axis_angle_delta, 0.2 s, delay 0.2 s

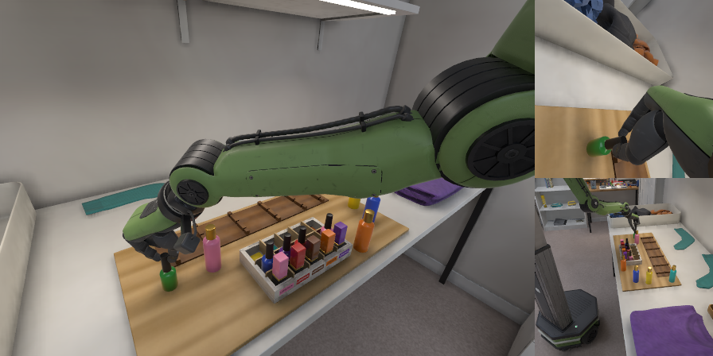R 555 -321 90, 1 -27 -96, 100 1 0, 4, tips 15 33 125, 16 59 126, 6 43 74, -10 41 66. Base. Camera 343 -13 418, 9 -89 -45, -99 -11 3

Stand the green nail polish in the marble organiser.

position: 0.1 -0.2 0.5; rotation: -0.01 0.15 -0.99 0.3; gripper: 0.0; thumb: 0.2 1.3 -0.5; index: 0.2 -1.4 -0.6; middle: 0.0 0.0 -0.3; ring: 0.0 0.0 -0.3
base: 0.0 0.0 0.0
